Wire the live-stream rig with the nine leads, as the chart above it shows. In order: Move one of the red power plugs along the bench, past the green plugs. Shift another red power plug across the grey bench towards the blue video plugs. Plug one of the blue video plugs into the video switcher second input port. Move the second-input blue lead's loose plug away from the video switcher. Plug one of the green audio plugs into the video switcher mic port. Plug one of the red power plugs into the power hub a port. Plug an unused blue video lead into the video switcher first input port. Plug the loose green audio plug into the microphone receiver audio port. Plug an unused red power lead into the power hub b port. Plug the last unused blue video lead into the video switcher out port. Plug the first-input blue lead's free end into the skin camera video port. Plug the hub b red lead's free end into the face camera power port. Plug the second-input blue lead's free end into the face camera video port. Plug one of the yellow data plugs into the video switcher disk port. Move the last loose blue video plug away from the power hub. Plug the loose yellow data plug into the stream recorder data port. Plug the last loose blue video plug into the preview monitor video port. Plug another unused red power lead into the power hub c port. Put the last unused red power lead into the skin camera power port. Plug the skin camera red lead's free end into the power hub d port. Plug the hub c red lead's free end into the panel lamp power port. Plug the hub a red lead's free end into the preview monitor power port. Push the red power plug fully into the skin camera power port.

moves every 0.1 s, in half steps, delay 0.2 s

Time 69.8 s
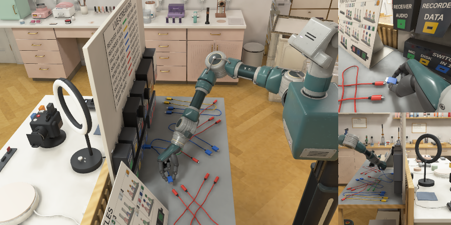C536 R498731459515580442404499473004t517534624i516563625m507544564r490540557l479541552e553649551

R558540519500486500500
R535546507499492498500t502518493i503482493r500501499
R520538500t501511497i502489497
R509524496t500509497i501492498
R510524498t498512496i501490497
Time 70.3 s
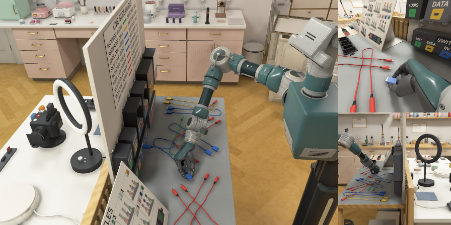C536 R515737467525580445409500458005t517534624i516563625m507545563r490542556l478542551e559648557

Rt498514495i501488496
Rt498517494i501485495
R507522497t499513496i501488497
R506512498t499504499i500496499
R502502499t500499500i500501500
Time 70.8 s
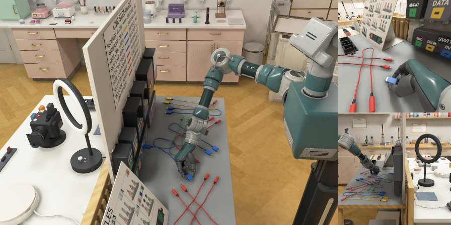C536 R516738467525579444410498457005t519533624i516563624m507545563r490543556l478542551e559650558

R502500499t500499500i500502500
R502496499t500498500i500502500
R502478499
R502456499
R504442509t500499500i500501501m500500501r500500501l500500501
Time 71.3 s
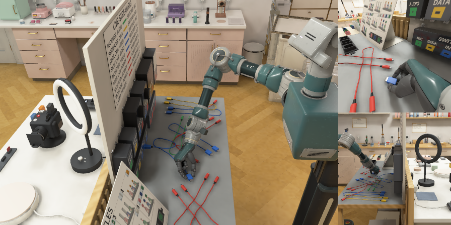C536 R516738467526580445410500457009t519531624i516565624m507545563r490543556l478542551e558648557

R504442524t498497500m500499505r500499504l500499504
R504462542t497496500i499501501m500498507r500497505l500499503
R505484548i499501500m500498508r500498506l501498505e523472514
R505498533i499501500m499500506r500499503l500500503e520496516
Rt499499500m499500502r500500502l500500503e507500506
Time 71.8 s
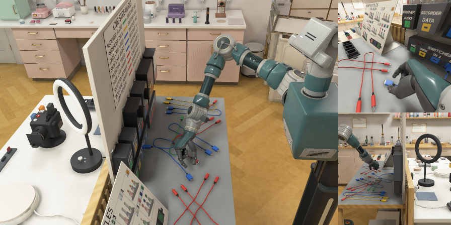C536 R516726474526580446410500457012t517527624i516566625m507543568r490541560l478541554e561633558

Ri500501500m500501502r500500502l500500502
R500500496m500501502
Rr500500502
Rr500500502l501500501
Rt499499501i499502501
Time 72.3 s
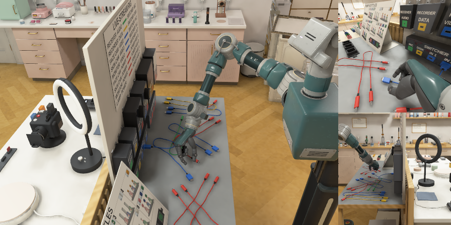C536 R516726477526580446410501457015t515526624i515568625m506543573r490540564l478540558e564632560

Rt499491502i499511502l500500501
Rt499478502i499524502
Rt500468499i500531498
Rt501471497i501526496l500499500
hold
hold
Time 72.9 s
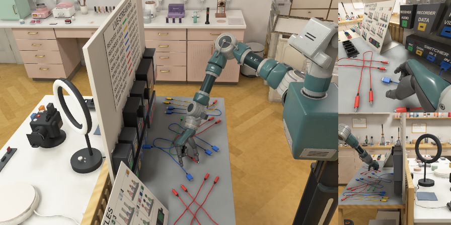C536 R516726477526580446410501457047t514506626i514592627m506544574r490540566l478540559e564632560

Rt500497499
hold
R500496504501506502500t500509501i500494502
R496490512503516501500t500515502i500489502
R494484522503526501500t500515499i500488501
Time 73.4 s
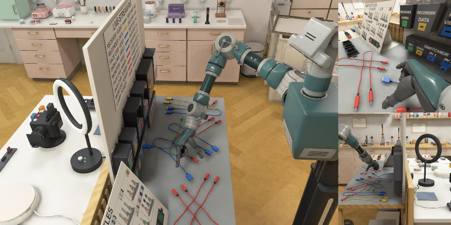C536 R516726477526580446410501457071t515488623i515606624m506544574r490540566l478539559e564632560

R492480527503534503500t500512494i500489498e553524543
R491480530505538502500t500511487i500490492e565544551
R492480532506538500500t501511484i500488484e567560548
R492484532506538500500t501509488i501489485e561568537
R492488532504540500500t501511493i501490490
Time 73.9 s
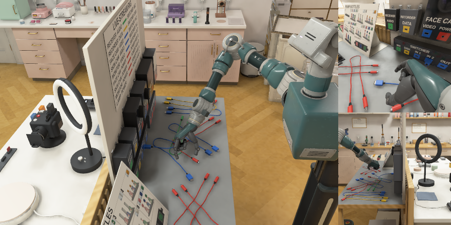C536 R513722483511582443402500481042t516509619i515588623m506544574r490540566l478539559e575638569

R490492532504540500500t500510497i501490496
R489494531504540500500t500506499i501491499
R491498530504540500500t501506500i501495500
R491498530504540500500i501495500
R491498530504538500500t500498500i501497499l501500500
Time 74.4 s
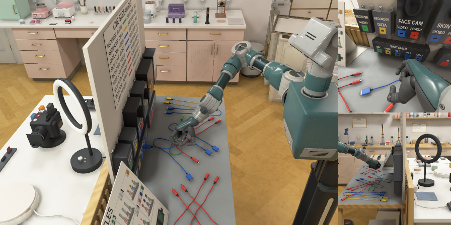C536 R510719491494584446401501513020t517523606i517572608m506544574r490540566l478539559e586650575

R493498529504538500500t500497500i500498500
R494500528504538498500t500501500
R494500528504540498500
R495500530504540498500t500502499i500497499
R494498528502538499500t500507497i501492497m500500497r500500498l500501498
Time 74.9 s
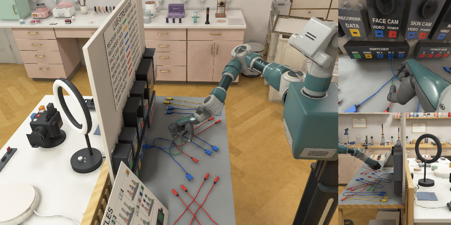C536 R506719501475586456414500550015t517524607i518566608m506544574r490540566l479539559e585653575

R494498528502538499500t500501500i500499500m500500501r500500501l500500501
R497498529504538498500i499502501m500500501r500500501l500500501e476496488
R499500529504540498500i499504502e474494489
R499498529502540499500e475498487
R499500529501540497500i500501500
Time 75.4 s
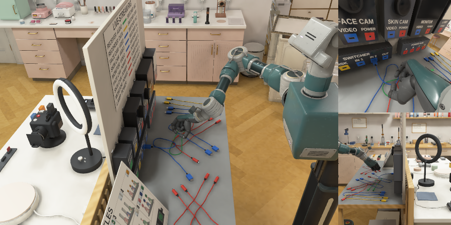C536 R504719510462587469437500577009t517529606i518564607m506544574r490540566l479539559e580654572

R498500527501538497500
R501500528502538499500
R501498528502538499500
R501498528500540500500
R503498527500540500500
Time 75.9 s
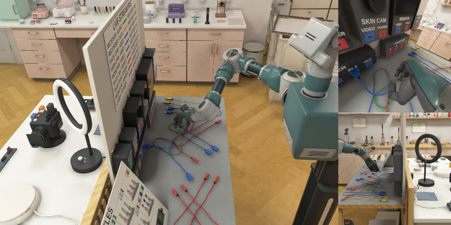C536 R503719518455588483465500594011t517528606i518566608m506544574r490540566l479539560e574655569

R505498528500540500500
R505498528502538499500
R504498526502538499500
R504500526500540500500e481498486
R504500526501540502500e483486490
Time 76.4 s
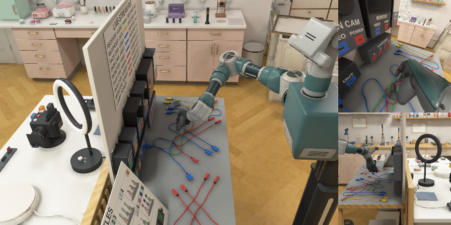C536 R503719527453588500501500600011t517528606i518566608m506544574r490540566l479539560e570657566

R505498528501538502500e479472487
R507498527501538502500e479472485
R507498527501540502500e482470488
R509498527500540500500e481468486
R509498527502538499500
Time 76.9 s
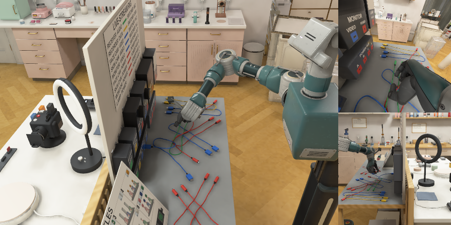C536 R504719536456588519540500592011t517528606i518566608m506544574r490540566l479539560e564653562

R510498528503538501500
R512500528503538501500
R512500528501540502500
R511500526501540502500
R512500528503538501500
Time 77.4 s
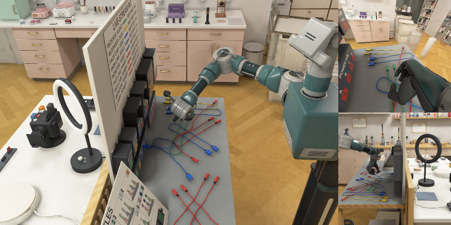C536 R506719545465587534570500572011t517528606i518566608m506544574r490540566l479539560e561650560

R512504528503538501500
R512506528503538501500
R512508528503538503500
R512510528504538500500e477460481
R512514528504538500500e476460480
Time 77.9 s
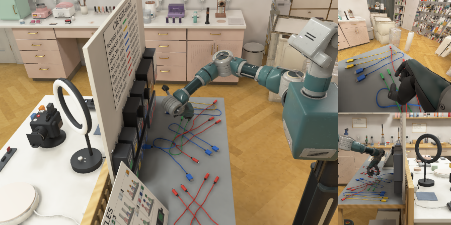C536 R509720553477586545589500545011t517528606i518566608m506544574r490540566l479539560e561653559

R507518527503530503500
R509540527500518500500
R505536522500510500500
R501518508
hold
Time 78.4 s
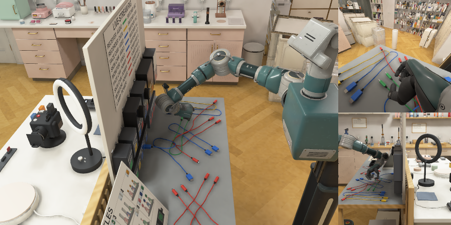C536 R512726562492585553599500515011t517528606i518566608m506544574r490540566l479539560e557651556

hold
hold
hold
R500516520500498500500
R496534538500496500500
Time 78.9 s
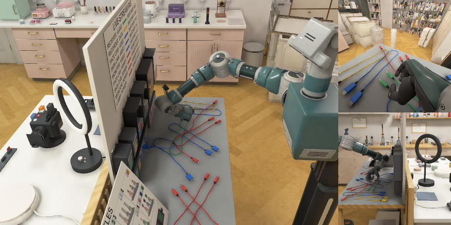C536 R512729563493585553599500513011t517528606i518566608m506544574r490540566l479539560e557652556

R497546545500494500500
R496548536500494500500
R498544520
R500534504
R504518498
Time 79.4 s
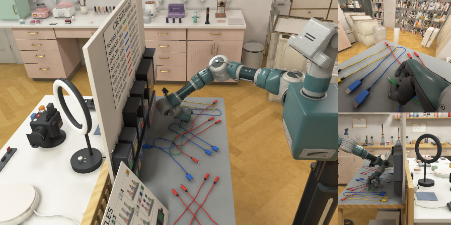C536 R510739572491585552599500517011t517528606i518566608m506544574r490540566l479539560e557657555

hold
R504508498
hold
hold
hold
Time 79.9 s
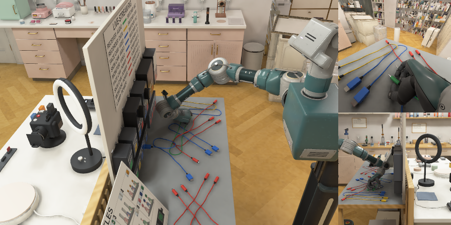C536 R510742573492585552599499517011t517528606i518565608m506544574r490540566l479539560e556660554

R504504498506500504500t500505500i500495500
R504500500510500504500
hold
Rt500502500i500495500
Ri500495500
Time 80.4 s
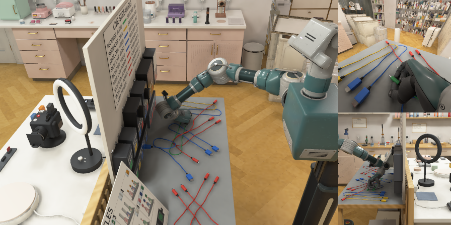C536 R510741573491583554599499517006t517531607i518562608m506543574r490540566l479539560e556660553

Rt500502500i500495500
Rt500503500i501495500
Rt501504498i501495498
Rt502515491i503485490m500500498r500500498l500500498
Rt504526482i506476481m500500497r500500497
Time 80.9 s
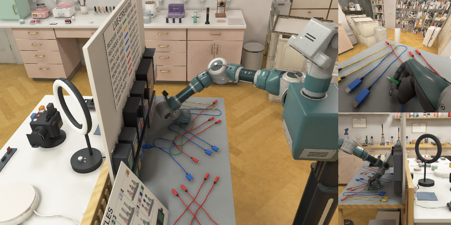C536 R510741573491583555599499517001t517534607i518557609m506543574r490540566l479539560e556660553

R504500498t504528479i506474478m500500497l501500497
R504496498t504529478m500500497r500500497
R502492499t504530476i506474478m500500497r500500497l501501497
R502484499t503530476i505477484m500500497r500500497
R503470497t503525480i504481488m500500497r500500497l500500498
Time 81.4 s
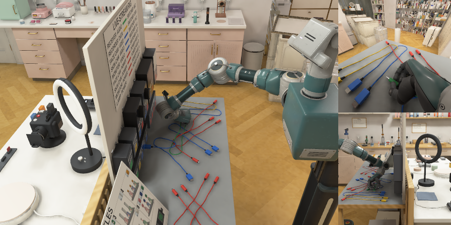C536 R510741573491583555599500517000t519538607i520549603m506543570r490540563l479539557e556659554

R503458497t503526480i504480486m500500497r500500497l500500498
R503468497i505479483m500500497l500500498
Rt504526480i505478481m500500497r500501498l500501498
R501498497502500499500i505479482m500501498l500501498
Rt505524482i505480484r499501499
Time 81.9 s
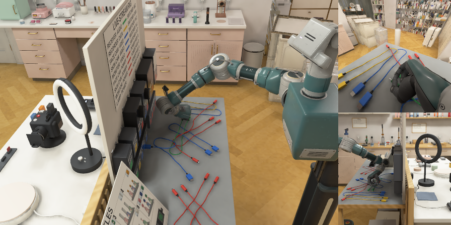C536 R510734573490583556599500517000t518541605i520549606m506543565r491540558l479540553e558655556

Rt504519487i504485488m500501498r499501498l500501498
Rt503515490i503488491m500501497r500501497l500501498
Rt502512492i502491493
Rt502510493i502493495m500501497r500501498l500501498
Rt502506495i502496497
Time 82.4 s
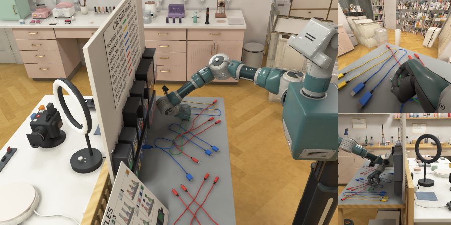C536 R510734573491582556599500517000t517541605i520549606m506545562r490541556l478542550e557655556

R505494491498498501500t501503496i501500498m500499500l501500500
R510486483498494501500t500493499i499510501m500498506r500499502l501498505
R515480474497490499500t499484502i496519503m500498512r500498511l501497507
R516480470496488500500t499483502i496520504m500499513l501498509
R514480470496488500500t500489502i498512502l500499506
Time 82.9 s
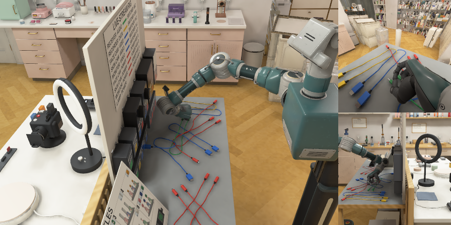C536 R511733571489583555598500519000t517539604i522552605m506544561r490542555l479542550e558654557

R513482475496490500500i499504500r500501503
R510488483t501500500r500500502l500500502
R505494491t500501500i499499500
Ri500498500
Rt500501500i500498500
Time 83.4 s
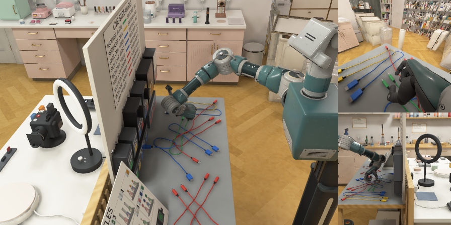C536 R514729565485585551596500528017t517524606i518570608m506543574r490540566l479539559e561651560

Rt500501500
hold
Rt500501500
R496510506t500502500i499499500
R488524518
R484536524t500501500
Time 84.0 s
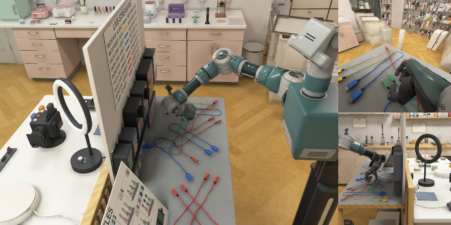C536 R514729565485585551596500528015t517526606i518568608m506543574r490540566l479539560e561651560

R484540524
R489536515
R496530506
R497520499
R497510499
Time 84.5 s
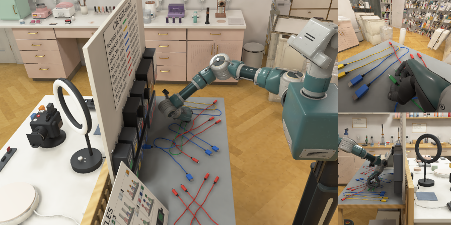C536 R510738571485585551596500527013t517527606i517567608m506543574r490540566l479539560e558656557

R495504498
R493502499
R491502499
R488500498
R488500498
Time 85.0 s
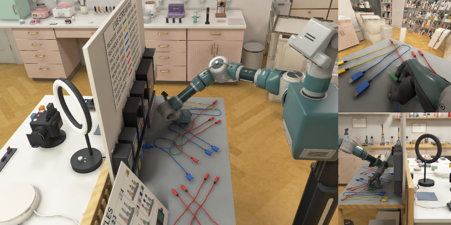C536 R508741571485585551596500528013t517527606i517567608m506543574r490540567l479539560e557658555

R493500499r499500499
Rm500501501
R506500498
R509502496
R510506498
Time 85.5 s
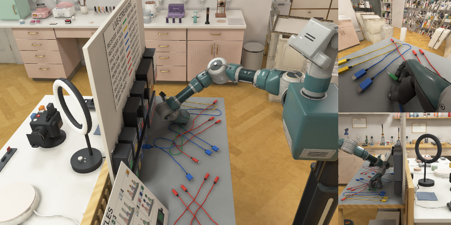C536 R506742571485585551596500528013t517527606i517567608m506543574r490540566l479539560e555659553

hold
Rr501500500
Rm499501501
hold
hold
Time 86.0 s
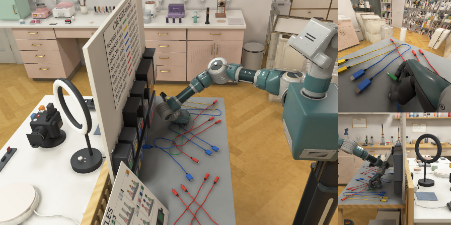C536 R507742571485585551596500528013t517527606i517567608m506543574r490540566l479539560e556659553

hold
R508500508507504501500t500503500i500496500
R511496515512510504500t501505500i501495500
R509496511510508504500i501495500m501500500
Rt500503500i501494500
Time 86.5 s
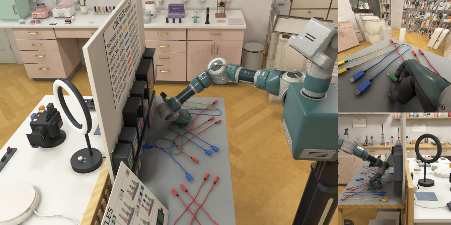C536 R508742572486583554597499525011t517528606i517566608m506544574r490540566l479539560e556659553

Ri501495500
Rt500501500i501495500
Rt500502500i500494500
Rt500503500i500495500
Rt500504500
